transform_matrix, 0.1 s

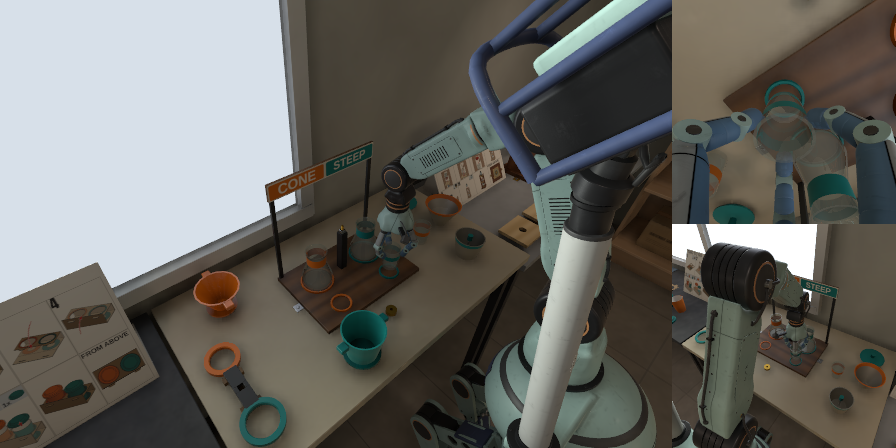R 390 57 106, 0 0 -100, 88 47 0, 48, tips 0 -31 146, 27 16 146, -28 17 146. Base. Camera -103 675 841, 59 -49 -64, -64 -77 0
matrix: -0.470 0.883 -0.002 0.390 0.883 0.470 -0.005 0.057 -0.004 -0.004 -1.000 0.106; gripper: 0.048; thumb: 0.000 -0.031 0.146; index: 0.027 0.016 0.146; middle: -0.028 0.017 0.146
base: 0.000 0.000 0.000

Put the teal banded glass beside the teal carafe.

matrix: -0.473 0.881 -0.003 0.390 0.881 0.473 -0.001 0.057 0.000 -0.003 -1.000 0.107; gripper: 0.033; thumb: 0.000 -0.021 0.143; index: 0.015 0.009 0.142; middle: -0.015 0.009 0.142
